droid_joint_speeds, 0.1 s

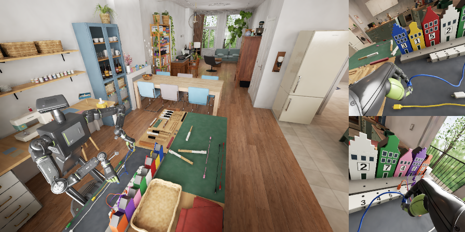R joints 47 21 -62 101 1 -104 102, 543 -112 91, 30 5 -95, 69 -71 18, 1, tips 15 36 124, 16 58 126, 7 45 62, -11 43 56, -22 42 51. L joints 75 64 -101 127 23 -61 105, 458 218 91, 16 -23 -96, -96 -28 -9, 1, tips 16 -37 124, 16 -60 125, 6 -45 63, -10 -43 56, -22 -42 51. Torso joints 437. Base. Camera 1186 -653 1077, -27 82 -51, 95 31 -2

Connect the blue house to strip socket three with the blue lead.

[-0.08, -0.50, 0.13, -0.42, -0.34, 0.23, 0.76, 1.00, -0.011, -0.039, 0.012, -0.015, 0.029, 0.010, 0.000, 0.000, 0.000, 0.000, 0.000, 0.000, 0.000, 0.000, 0.000, -0.30, 0.41, 0.14, -0.17, -0.24, 0.95, 0.65, 1.00, 0.000, 0.000, 0.000, 0.000, 0.000, 0.000, 0.000, 0.000, 0.000, 0.000, 0.000, 0.000, 0.000, 0.000, 0.000, 0.006, 0.000, 0.000, 0.00]
